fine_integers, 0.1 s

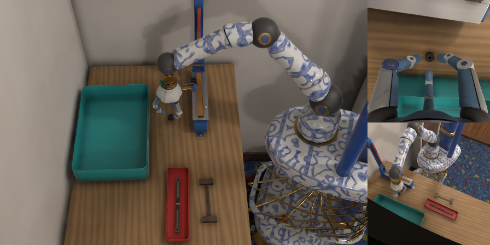R 588 121 52, 0 0 -100, 6 100 0, 39, tips 0 -27 146, 24 14 147, -23 14 146. Camera 159 1132 1448, 21 -56 -80, -94 -33 -2
58842,12075,5223,986,31371,27,3909,0,-2739,14616,2438,1353,14659,-2340,1421,14636

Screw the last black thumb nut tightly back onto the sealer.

58851,12184,4642,-1694,31355,45,3949,0,-2748,14614,2494,1336,14642,-2325,1456,14631
